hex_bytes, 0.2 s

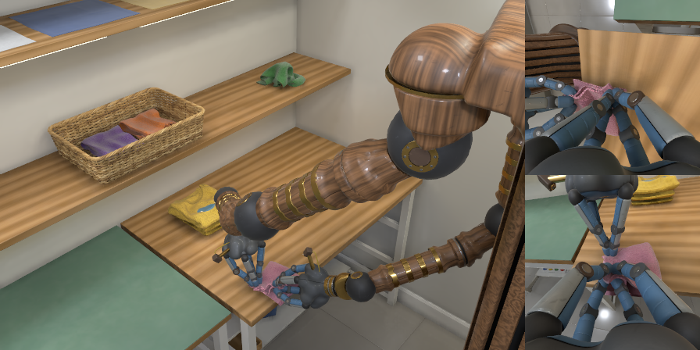R 23 1145 1115, -77 44 47, 61 73 31, 4, tips 0 -13 180, 10 -1 179, -8 11 179, -16 0 182. L -58 1165 1161, 26 93 -25, -96 23 -14, 0, tips 0 10 182, 7 0 182, -1 -10 184, -8 1 183. Base. Camera 1196, -2 55 83, 100 3 0

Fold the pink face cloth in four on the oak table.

8207F7834800800800FF88008008008008008008008008008008008007D382D7EF800800800FFF800800800800800800800800800800800800800800800
